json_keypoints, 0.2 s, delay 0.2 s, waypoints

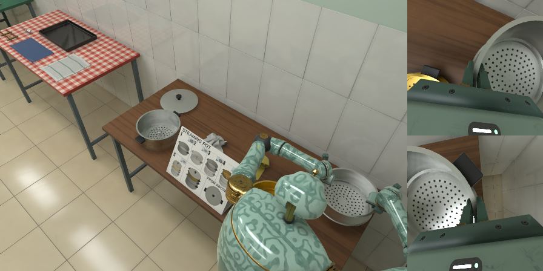R 626 -113 190, 39 15 -91, 32 -95 -2, 9. L 552 137 185, 49 12 -86, 30 -95 3, 9. Base. Camera -449 -277 1462, 40 57 -72, 81 -59 -1
{"right": {"points": [579.2, -130.6, 298.5, 621.8, -99.2, 189.8, 631.0, -126.4, 189.4]}, "left": {"points": [493.1, 122.8, 288.5, 556.1, 123.4, 185.3, 547.4, 151.4, 184.3]}, "base": [0.0, 0.0, 0.000]}

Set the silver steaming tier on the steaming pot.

{"right": {"points": [579.0, -126.7, 323.6, 625.2, -103.6, 214.9, 630.6, -122.8, 214.9]}, "left": {"points": [492.2, 121.3, 312.6, 552.5, 127.1, 208.5, 546.9, 146.2, 208.2]}, "base": [0.0, -0.3, 0.001]}
